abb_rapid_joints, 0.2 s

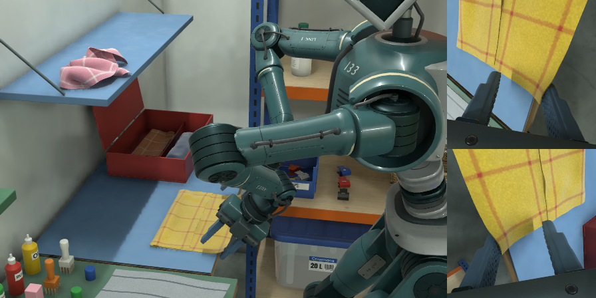R joints 89 26 -136 127 -161 76 38, 390 -122 17, 64 1 -77, 77 1 64, 46. L joints 89 26 -137 129 -162 77 39, 385 129 19, 64 0 -76, -76 0 -64, 46. Torso joints 382. Base. Camera 147 1266 799, 17 -89 -42, -98 -19 0
T_ROB_R: MoveAbsJ [88.9,25.8,-136.3,127.4,-161.2,76.2,38.1], vmax, fine, tool0;
T_ROB_R: g_MoveTo 46.0;
T_ROB_L: MoveAbsJ [88.9,26.4,-137.1,128.6,-162.1,77.5,39.3], vmax, fine, tool0;
T_ROB_L: g_MoveTo 45.9;
Set_torso [382.2];
Set_base [0.0,0.0,0.0];

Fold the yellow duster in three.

T_ROB_R: MoveAbsJ [90.0,26.1,-135.8,128.9,-160.2,76.9,37.8], vmax, fine, tool0;
T_ROB_L: MoveAbsJ [89.8,26.9,-136.4,130.0,-161.2,78.3,38.8], vmax, fine, tool0;
